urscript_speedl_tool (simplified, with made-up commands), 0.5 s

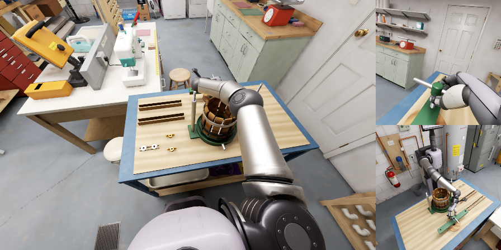R 156 491 636, 10 74 66, 96 -26 14, 8, tips 13 35 104, 19 58 106, 3 51 104, -10 67 102. Base. Head -10 56. Camera 1488, 0 83 56, 100 0 0

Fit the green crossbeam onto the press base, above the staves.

speedl(in_tool([0.081, 0.039, -0.165, 0.00, 0.00, 0.00]), a=5)
rq_move(255)
set_thumb([0.000, 0.000, 0.000])
set_index([0.000, 0.000, 0.000])
set_middle([0.000, 0.000, 0.000])
set_ring([0.000, 0.000, 0.000])
set_base([0.000, 0.000, 0.000])
set_head([0.00, 0.00])
